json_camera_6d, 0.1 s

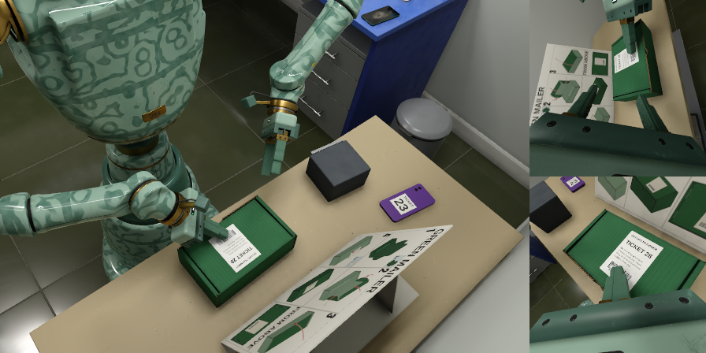R -96 126 990, 65 43 63, 2 81 -58, 0. L 13 -15 1000, -18 98 -8, -26 3 97, 70. Base. Camera 1761, 8 -58 -81
{"right": {"position": [-0.096, 0.126, 0.990], "rotation": [0.761, -0.391, -0.517, 0.022, 0.813, -0.583], "gripper": 0.000}, "left": {"position": [0.013, -0.015, 1.000], "rotation": [-0.948, -0.197, -0.249, -0.258, 0.025, 0.966], "gripper": 0.070}, "base": [0.000, 0.000, 0.000]}

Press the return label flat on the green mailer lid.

{"right": {"position": [-0.095, 0.126, 0.989], "rotation": [0.764, -0.388, -0.515, 0.023, 0.814, -0.580], "gripper": 0.000}, "left": {"position": [0.013, -0.015, 1.000], "rotation": [-0.948, -0.197, -0.249, -0.259, 0.025, 0.966], "gripper": 0.070}, "base": [0.000, 0.000, 0.000]}
